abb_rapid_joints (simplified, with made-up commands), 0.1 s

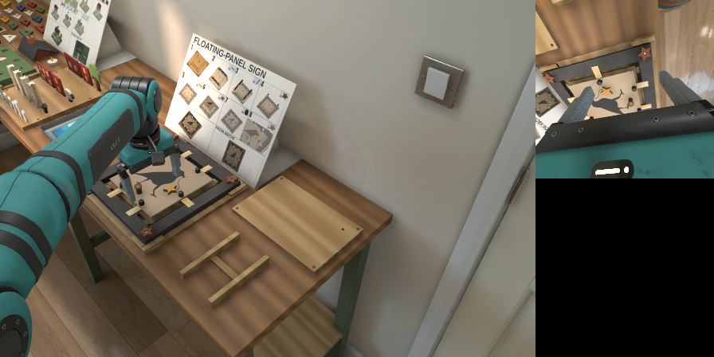R joints 29 -3 104 0 78 -49, 552 -274 949, 1 0 -100, -33 94 0, 110. Base. Camera -246 -197 1642, 68 -31 -67, -41 -91 0
MoveAbsJ [29.2,-3.2,104.3,0.2,78.4,-48.6], v10, fine, tool0;
g_MoveTo 109.6;
Set_base [0.0,0.0,0.0];

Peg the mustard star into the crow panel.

MoveAbsJ [29.1,-5.2,105.7,0.2,79.4,-48.4], v150, fine, tool0;
Set_base [0.1,0.0,0.0];
